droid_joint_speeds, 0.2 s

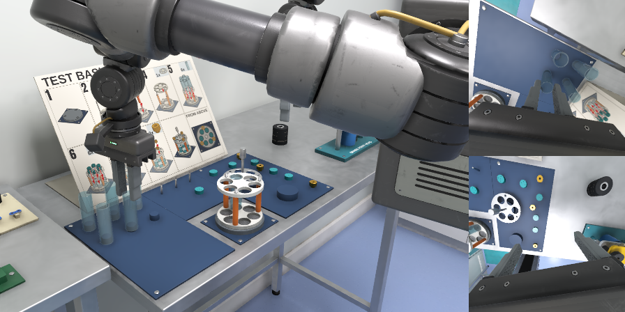R joints 115 31 -112 122 -71 14 -13, 451 -209 144, 0 0 -100, 21 -98 0, 104. L joints 106 21 -121 89 -65 15 69, 574 208 71, 0 1 -100, 100 3 0, 25. Torso joints 775. Base. Camera -13 726 492, 51 -76 -42, -83 -56 1

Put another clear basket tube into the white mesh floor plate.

[0.00, 0.00, 0.00, 0.00, 0.00, 0.00, 0.00, 0.05, 0.26, -0.01, -0.02, 0.14, -0.04, 0.18, 0.12, 0.81, 0.000, 0.000, 0.000, 0.00]
